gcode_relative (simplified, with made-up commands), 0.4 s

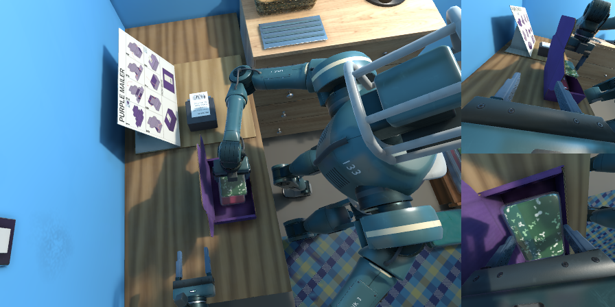R 410 -47 897, 3 8 -100, -100 5 -3, 95. L 562 191 970, -1 -96 -26, -100 1 0, 70. Base. Camera 407 212 1822, -1 -35 -94, -99 15 -5

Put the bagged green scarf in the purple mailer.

T1 G91 G1 X8.2 Y5.3 Z-49.3 A-0.1 B-0.2 C0.9 S92.8
